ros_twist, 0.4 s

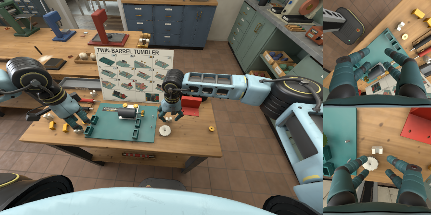R 428 -10 87, -1 0 -100, 19 -98 0, 40, tips 19 -28 131, 19 28 131, -19 28 131, -19 -28 131. L 330 340 176, 0 0 -100, 67 74 0, 31, tips 18 24 131, 19 -24 132, -19 -23 131, -19 23 131. Base. Camera 126 8 580, 58 4 -81, 8 -100 0

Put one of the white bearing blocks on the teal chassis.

right_twist: {linear: {x: 0.001, y: 0.000, z: -0.002}, angular: {x: -0.01, y: -0.01, z: -0.01}}
right_gripper: {position: 0.040}
right_thumb: {thumb_x: 0.000, thumb_y: 0.000, thumb_z: 0.000}
right_index: {index_x: 0.000, index_y: 0.000, index_z: 0.000}
right_middle: {middle_x: 0.000, middle_y: 0.000, middle_z: 0.000}
right_ring: {ring_x: 0.000, ring_y: 0.000, ring_z: 0.000}
left_twist: {linear: {x: -0.001, y: -0.001, z: 0.001}, angular: {x: 0.00, y: 0.00, z: 0.00}}
left_gripper: {position: 0.031}
left_thumb: {thumb_x: 0.000, thumb_y: 0.000, thumb_z: 0.000}
left_index: {index_x: 0.000, index_y: 0.000, index_z: 0.000}
left_middle: {middle_x: 0.000, middle_y: 0.000, middle_z: 0.000}
left_ring: {ring_x: 0.000, ring_y: 0.000, ring_z: 0.000}
cmd_vel: {linear: {x: 0.000, y: 0.000}, angular: {z: 0.000}}
